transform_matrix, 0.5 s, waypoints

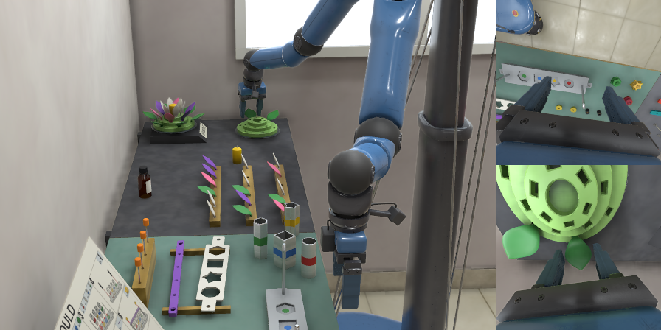R 390 -702 869, 7 -25 -97, 97 26 0, 53. L 255 699 1029, 0 0 -100, 0 100 0, 94. Base. Camera 446 1746 1729, -2 -92 -40, -100 2 -1
right matrix: -0.248 0.967 0.066 0.390 0.934 0.256 -0.249 -0.702 -0.257 0.000 -0.966 0.869; gripper: 0.053
left matrix: -1.000 0.000 0.000 0.255 0.000 1.000 0.000 0.699 0.000 0.000 -1.000 1.029; gripper: 0.094
base: 0.000 0.000 0.000

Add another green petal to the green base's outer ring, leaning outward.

right matrix: -0.248 0.967 0.066 0.392 0.934 0.256 -0.249 -0.693 -0.258 0.000 -0.966 0.949; gripper: 0.057
base: 0.000 -0.001 0.000
